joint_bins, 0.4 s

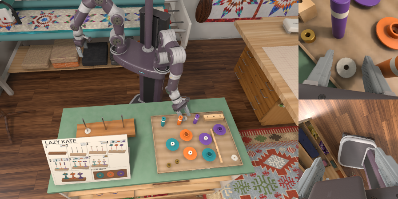R joints 58 -7 30 119 0 38 10, 204 -417 1031, 0 0 -100, -93 -38 0, 94. L joints 45 10 68 108 -154 49 3, 248 481 881, 21 67 -71, 96 -29 0, 52. Torso joints 732. Base. Camera 993 588 2021, -53 -28 -80, -50 87 2

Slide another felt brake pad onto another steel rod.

128 128 128 128 128 128 128 255 128 134 130 122 127 130 129 142 128 128 128 128
